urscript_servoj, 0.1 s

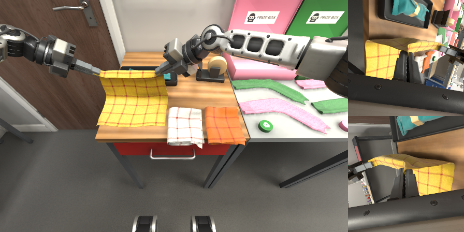R joints 82 23 -93 74 -64 37 34, 563 51 926, 20 76 -62, 10 -64 -76, 2. L joints 82 55 -94 64 -37 63 -8, 561 270 925, 21 -76 -62, -9 -64 76, 2. Torso joints 384. Base. Head 0 52. Camera 115 0 1250, 62 0 -79, 0 -100 0
servoj([1.4329, 0.3959, -1.6310, 1.2882, -1.1107, 0.6404, 0.5849]) # right
rq_move(250) # right
servoj([1.4320, 0.9591, -1.6392, 1.1234, -0.6396, 1.1036, -0.1469]) # left
rq_move(250) # left
set_torso([0.384])
set_base([0.000, 0.000, 0.0000])
set_head([0.0004, 0.9076])

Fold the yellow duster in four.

servoj([1.4183, 0.4224, -1.6408, 1.3348, -1.1134, 0.6333, 0.5937]) # right
rq_move(248) # right
servoj([1.4159, 0.9858, -1.6451, 1.1691, -0.6427, 1.0985, -0.1435]) # left
rq_move(248) # left
